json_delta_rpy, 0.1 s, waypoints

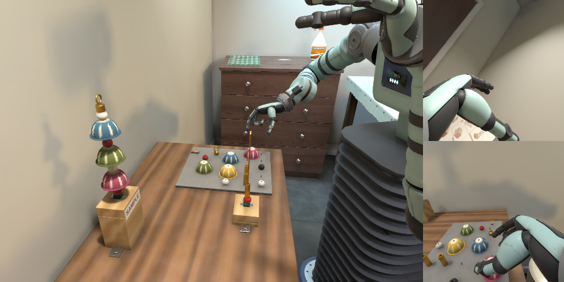R 414 -197 106, 46 60 -66, 80 -61 0, 37, tips 12 5 105, 13 73 105, 5 36 62. L 545 314 476, 94 -35 1, -33 -88 -34, 81, tips 13 10 103, 18 -89 104, 3 -90 105. Base. Camera 690 601 483, -13 -88 -45, -99 16 -1

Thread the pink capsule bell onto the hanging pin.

{"right": {"position": {"x": -11.4, "y": -39.0, "z": -26.2}, "rotation": {"roll": 0.4, "pitch": -1.2, "yaw": 0.9}, "thumb": {"thumb_x": 0.1, "thumb_y": 0.6, "thumb_z": -0.1}, "index": {"index_x": 0.0, "index_y": -0.2, "index_z": 0.1}, "middle": {"middle_x": 0.0, "middle_y": -0.1, "middle_z": -0.6}}, "left": {"position": {"x": 0.0, "y": 0.2, "z": 0.0}, "rotation": {"roll": -0.4, "pitch": -0.2, "yaw": -0.4}, "thumb": {"thumb_x": 0.0, "thumb_y": -0.1, "thumb_z": 0.0}, "middle": {"middle_x": 0.0, "middle_y": 0.1, "middle_z": 0.0}}, "base": {"forward": 0.2, "left": 0.5, "turn_left": 0.0}}
